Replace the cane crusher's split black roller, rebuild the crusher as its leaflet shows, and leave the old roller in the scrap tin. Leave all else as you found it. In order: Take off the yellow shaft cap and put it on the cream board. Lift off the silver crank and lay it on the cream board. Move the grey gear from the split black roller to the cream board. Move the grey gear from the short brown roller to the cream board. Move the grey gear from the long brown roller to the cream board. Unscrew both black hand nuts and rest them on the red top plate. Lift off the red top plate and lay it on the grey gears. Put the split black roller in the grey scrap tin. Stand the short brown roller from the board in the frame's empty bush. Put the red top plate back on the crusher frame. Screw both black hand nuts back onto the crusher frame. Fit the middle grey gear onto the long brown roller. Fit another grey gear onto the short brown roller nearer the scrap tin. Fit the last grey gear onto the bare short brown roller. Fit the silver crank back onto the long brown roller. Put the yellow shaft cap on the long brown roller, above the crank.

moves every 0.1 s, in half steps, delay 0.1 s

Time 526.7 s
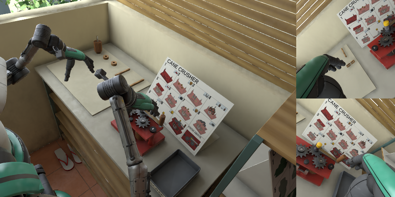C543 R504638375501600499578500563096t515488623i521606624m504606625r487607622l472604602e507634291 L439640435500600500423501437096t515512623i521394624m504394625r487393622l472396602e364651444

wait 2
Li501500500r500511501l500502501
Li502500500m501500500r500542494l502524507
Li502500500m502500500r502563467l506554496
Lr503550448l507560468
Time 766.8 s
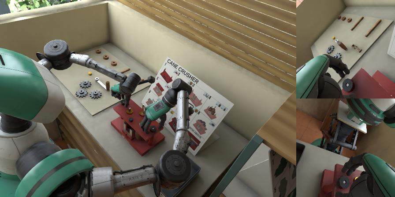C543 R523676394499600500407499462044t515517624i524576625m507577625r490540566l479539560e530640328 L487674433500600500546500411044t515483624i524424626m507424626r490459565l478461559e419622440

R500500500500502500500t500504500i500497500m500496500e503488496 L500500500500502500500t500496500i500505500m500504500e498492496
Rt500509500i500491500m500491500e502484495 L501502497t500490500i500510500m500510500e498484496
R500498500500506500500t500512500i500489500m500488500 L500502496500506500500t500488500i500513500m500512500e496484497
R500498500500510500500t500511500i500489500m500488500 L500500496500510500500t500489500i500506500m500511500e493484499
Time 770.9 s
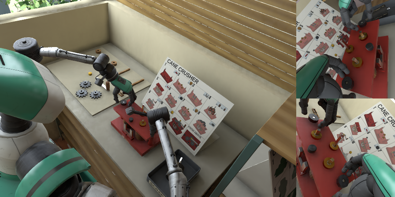C543 R523676394500600498504502600044t515517624i523576625m506576625r490540563l478540556e530635287 L487675433500600500400500496044t515482624i524424626m506424626r490459562l478461556e381628454

R501500502504392503500r500500502l500500502 L500500500501392502500r500500502
R499500503501388502500e515504567 L503500501503388501500r500500502l501500502
R499498503501384502500r500501501l500500502 L503500501504384503500
R498498501501380502500r500501501 L501500502504380503500r500501501e605472467
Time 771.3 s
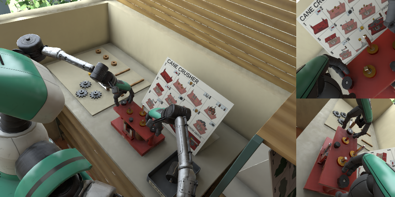C543 R523676394501600500443501582044t515517624i523576625m506577625r490539565l478540558e532636294 L487675433501600498423500436044t515483624i524424626m506424626r490459564l478461558e389625453

R498498501499380503500 L500496500502378504500r500501501l500500501
R498498501499380503500 L499498498502378504500e606460443
R498500501498380501500 L498500496502380504500e597444432
R498500501498390501500 L500496500502390504500e579442428
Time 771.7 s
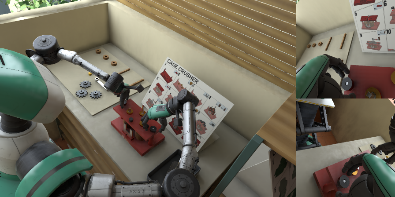C543 R523675394500600501401500514044t515517624i523576625m506577625r490540566l478540559e533637314 L487676433501600498495498400044t515483624i524424626m506424626r490460566l479461560e409620446

R498500501498430501500 L499496498502430504500
R498498501
L499496498501494502500
R497498499499500498500
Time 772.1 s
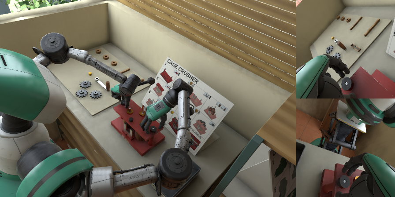C543 R523676394499600500407499463044t515517624i523576625m506577625r490540566l478540559e531637328 L488675433501600500545500411044t515483624i524424626m506424626r490460566l478461560e419613436

L499500498
Lt500499500i500501500m500501500
Rt500506500i500494500m500494500 Lt500494500i500507500m500507500
Rt500511500i500489500m500489500 L500500500500502500500t500488500i500512500m500512500
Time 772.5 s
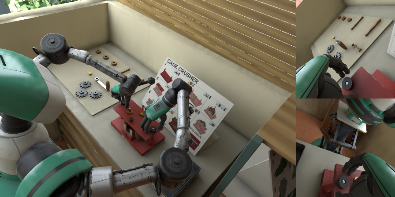C543 R523675394500600500407500463044t515517624i523576625m506577625r490540566l478540559e531637328 L487675432500600500546500411043t515482624i524424626m506424626r490460566l478461560e420613436

R499500498500504500500t500511500i500489500m500488500 L500498500500506500500t500488500i500513500m500513500
R499500498500508500500t500510500i500490500m500489500 L499498498500508500500t500490500i500507500m500506500
R500500500500514500500t500501500i500499500m500499500r500500499e501494486 L499498498500514500500t500500499i499501500m500502499
R500500500500522500500t501506498i499499499m500498498r500500498l500500499 L500500500500522500500t500494498i499503499m500504498r500500499l500500499
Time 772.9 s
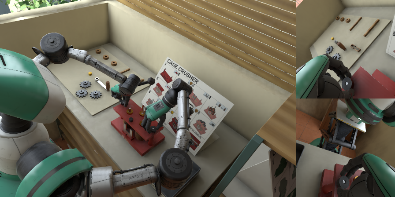C543 R523675394500600500406500465023t515527625i524565626m506566626r490540566l478540559e531637327 L487675433500600500543500410023t515473625i524436626m506434627r490460566l478461560e419613436

R502502499500550500500t502512496i499497498m500496497r500500497l501500497 L498500501497550499500t500489497i499506498m500507497r500500497l501500497
R502502499500586500500i499495498m500494497r500500497 L498500501497584499500t500486496i499507497m500508496e440486532
R499500498500610500500t502512497i499493499m500492498r500500497l501501498e512502400 L498500501499610498500i499506498m500507497r500500497l501499497
R499498498500620500500t501511497r500500497l500500498 L498500501499620498500t499485496i499506498m500508497r500500497l501500497
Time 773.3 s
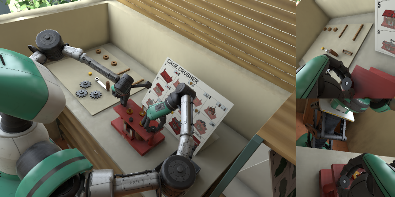C543 R523676394500600500400500498022t515529624i524566625m506567625r490540563l479540557e532637319 L488675433500600499511499401021t516473624i524437625m506436625r490460563l479461557e413611440

R499498498500622500500r500500497l500500498 L496498502499622498500l500500498e397510544
R502500499500622500500i499493498m500492497r500500497l500500498 L496500502499620498500r500500497l500500498
R502500499502618499500 L496500502499618498500
R502500499502614499500r500501497l500501498e488498448 L498500501499614498500r500499497l500499498e418538526
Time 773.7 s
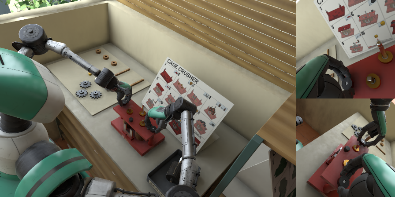C543 R523676394500600499431501573022t515529624i524565626m506566625r490540560l479540554e532636298 L488675433500600499434499425021t517472624i524437625m507436625r490460560l479460554e393612449

R502500499502608499500e487488446 L498500501498608496500
R502500499502602499500 L499500503498602496500
R501498497501598497500t501512497r499501499l500501498 L499498503498598496500t498487496i499507498r500499498l500499498
R502500499499600498500 L501498502499600498500e508574514
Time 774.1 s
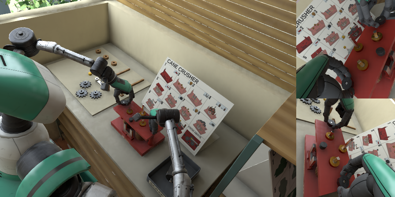C543 R522676394499600500500500600022t515528624i524565625m506566625r490541557l478541552e530634287 L487675433500600500400500491021t517471624i524436625m507435625r490459558l478460553e381620453

R502500499499604498500 L501498502497602499500e532584510
R502500499499608498500r500502499 L501498502497608499500r500498499
R502500499500614500500 L501498502497614499500
R503500501500618500500e509480611 L503498501499620498500
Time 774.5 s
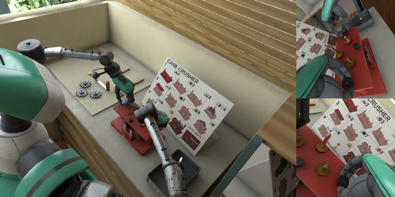C543 R523676394499600500565501576022t516529624i524565625m506566625r490542556l478542551e531632293 L487675433500600500419500558021t517471624i524436625m507435625r490458556l478459551e386633454

R503500501499620498500 L503498501497620499500
R502500499497592499500 L503496501497592499500
R500500500497548499500 L502496499498548501500t497487496m499509497
hold
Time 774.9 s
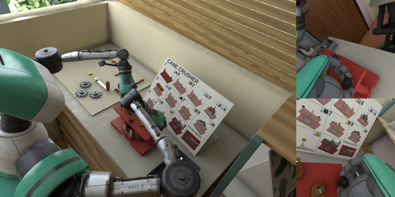C543 R523676394500600500600500510022t515527624i524564625m506565625r490543556l478542550e532629314 L487675433501600499482501598021t517471624i524436625m507435625r490457555l478459551e405638450

hold
hold
R502500499500498500500t501510498i499496499m500496499 L504496500500498500500t498490498i499505499m500506498
R502500499500494500500t500503500i500499500m500499500 L504498498500494500500t499497500i500501500m500502500
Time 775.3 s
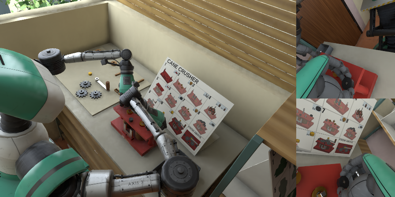C543 R523676394500600500600500503022t515528624i524564625m506565625r490543556l478542550e532629316 L487675433500600499488501599021t516472624i524436625m506435626r490457555l478459551e406638449

R502500499500482500500t500499500i500501500m500501500 L502498499500482500500t500501500i500499500m500499500
R502500499501464502500t500499500i500501500m500501500e503496462 L503498501500466500500t500501500i500499500m500499500e466494513
R501500497501432502500t500499500i500502500m500502500 L501500502500432500500t500501499i500498499m500498499
R499500498501402502500t500498500i500503500m500503500 L500500500501400502500t500502500i500498500m500498500
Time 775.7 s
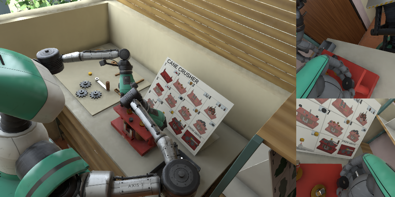C543 R523676394500600500599500516025t516525624i524565625m506566625r490543556l478542550e532629313 L487675433500600500476501597024t517474625i525435626m506433626r490457555l478459551e403638450

R498498496500386500500t499495500i500507500m500507500r500499502l500499501 L497498499500386500500t500506500i499494500m500493500r500501502l500501501e400480522
R498496496502384499500t499491499i500509500m500509500r500498503l500499503 L497498499500384500500t499509500i499489500m500491500r500502504l500501503
R501496497503390501500t499494500r500498506l501498506 L497498499499390498500t499507500i499492500l501502506
R502500499503396501500i500504500r500499504l500499504 L499500498499396498500i500496500r500501506e459456499
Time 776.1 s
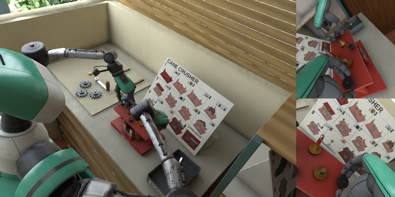C543 R523676394500600498564501577038t515520624i524572625m506573625r490542558l478541552e531632294 L487675433499600500418499557037t516479624i524428625m506427626r490458557l478459552e386634454

R503500501503398501500e492504468 L500500500500400500500
R500500500504398503500t500501500r500500502l500500502 L500500500500400500500r500500504l500500502e502464495
R500496500502398504500 L499498498500398500500l500500502e525488496
R500498500501394502500r500500502 L501500497501394502500r500500502
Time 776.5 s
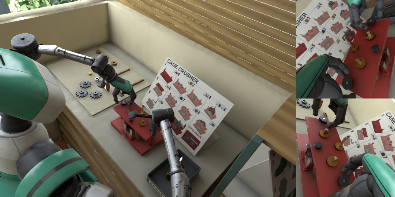C543 R523676394500600499489501599044t515517624i524576625m506576625r490541562l478540557e530634288 L487675433500600499402500480044t515483624i524424625m506424626r490459564l478461558e382625454

R499498503501388502500r500500502l501500502 L502500499501388502500l500500502
R499500503502384504500r500500502 L503500501504384503500r500501501e592474478
R499500503502380504500 L501500502504380503500e604464465
R498498501501380502500r500499501l500499501 L500498500504378503500
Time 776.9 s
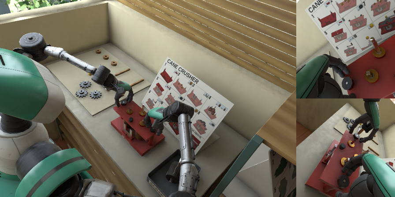C543 R523676394501600500429501570044t515517624i524576625m506576625r490541565l479540559e532636298 L487675433501600498436499423044t515483624i524424625m506424626r490459565l478461560e393623452

R498496501498380501500r500499501 L500496500502378504500e605468446
R498498501498380501500e489496615 L498500496500380504500e598454434
R498498501498386501500 L499496498502386504500e585460434
R498498501498424501500 L499496498502424504500
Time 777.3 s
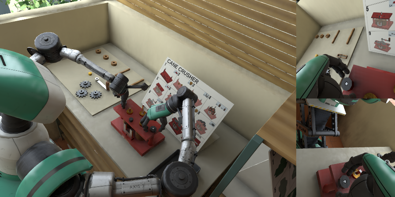C543 R523676394500600501400500495044t515517624i524576625m506576625r490540566l478539560e532636319 L488676433501600499514498401044t515483624i524424625m506424626r490460566l478461560e413616442

L498500496
hold
L499498498
hold
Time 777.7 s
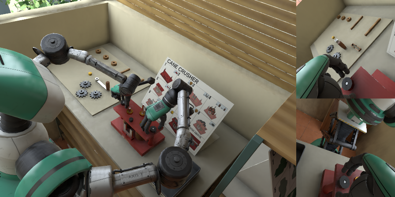C543 R523676394499600500407499463044t515517624i524576625m506576625r490540566l478539560e530635328 L487675433500600499545499411044t515483624i524424625m506424626r490460566l478461560e419614437

hold
Rt500503500i500497500m500497500 Lt500497500i500503500m500503500
R500498500500502500500t500509500i500492500m500492500 L500500500500502500500t500491500i500509500m500509500
R500498500500506500500t500512500i500488500m500488500 L500500500500506500500t500488500i500512500m500513500
R500498500500510500500t500511500i500488500m500488500 L500498500500510500500t500489500i500512500m500512500
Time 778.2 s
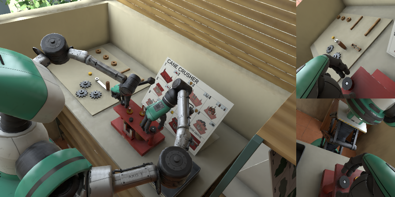C543 R523676394499600500407499463037t515521624i524573625m506573625r490540566l478539560e530635328 L488675432500600499545499411038t515480624i524427625m506427626r490460566l478461560e419614437

R497500499500518500500t500502500i500499500m500499500 L499498498500518500500t500491500i500506500m500506500
R497500499502530499500t501505498i499500499m500498498r500500499l501501499 L499498498500530500500t500499499i499502499m500503498e480488509
R499500498502562499500t501511496i499498498m499496497r500500497l501500497 L498500501500564500500t500494497i499504498m500505497r500500499l501500499
R501500497500596500500t501507498i499498499m500498499l501500497 L498500501499596498500t500488496i499506498m500507496r500500497l501500497e430484535
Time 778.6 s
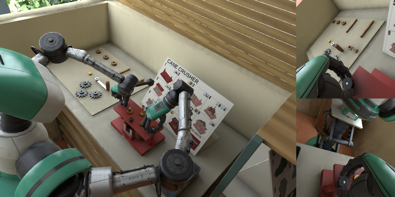C543 R523676394500600500402500479023t515527624i524566625m506566625r490540565l479539559e532636322 L487675433500600499529500404024t516474625i524435626m506435626r490460566l478461560e415612439

R499498498500616500500i500497499m500497499r500500497l501500497e510500392 L498498501499614498500t500490497i499504499m500505498
R499498498500620500500t501507498r500500497l501500497 L498498501499618498500t499489497i499504499m500505498r500500497l501500497
R500498500500622500500t502509498i499496499m500495498r500500497 L497498499497620499500t499487497i499505499m500506498r500500497l501500497
R502498499500620500500t502510498i499495499m499494498r500500497l500500498 L497500499497620499500t499486497m500507498e400530538
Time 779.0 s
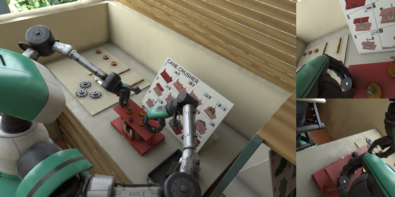C543 R523676394500600499411501546023t514528624i524565625m507567625r490540562l479539556e533636306 L488675433500600500462500408022t517473624i524436625m506436625r490460562l479461557e401611446

R502498499502616499500r500501497l500500498 L498498501498616496500i499506498r500500497l500500498
R502498499502612499500 L498498501498612496500t498487497i499507498l500500498
R500498500502606499500t500511497i499492498m500492498r500501498l500501498 L498500501498604496500r499499497l500500498e449538516
R500498500502600499500e493486479 L500500500497598499500
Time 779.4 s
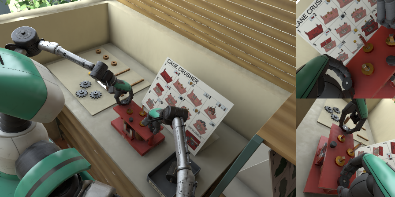C543 R523676394499600499472501596022t516529624i524566625m506567625r490541558l479539553e531635289 L487675433500600500407500464021t517472624i524435625m506435626r491460559l479461554e384618452

R502498499502598499500 L501498502497598499500e495554512
R502498499501602497500r499501499l500501499 L501498502497600499500t498488497r500499499l500499499e520580512
R503500501499606498500 L501500502497604499500
R503500501500612500500 L501498502497610499500
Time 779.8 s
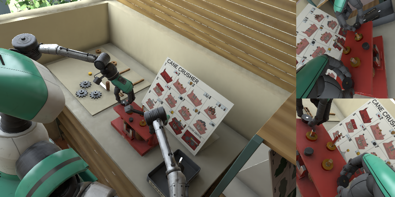C543 R522676394499600500540500592021t516529624i524565625m506566625r490541557l479540552e530632288 L487675433500600501405500532021t516472624i524435625m506435626r490459557l479460552e382628454

R503500501500616500500t499512497r500502499l500501500 L501498502497616499500r500498499l500499499
R503500501500620500500e507478614 L502498499498620501500
R503500501499612498500 L502498499498614501500
R502500499497574499500i499495499m500494498 L502496499496574502500
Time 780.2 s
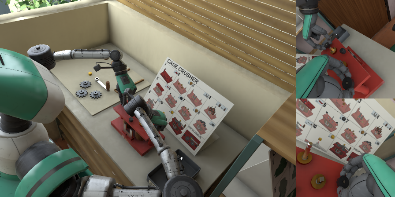C543 R523676394499600501597501526021t515528624i524564625m506565625r490543556l478542551e532628312 L487675433501600501466500594021t516472624i524435625m506435626r490457556l478459551e402637451

R501500497497532499500 L502496499496530502500
L502496499499506503500
R501500497
hold
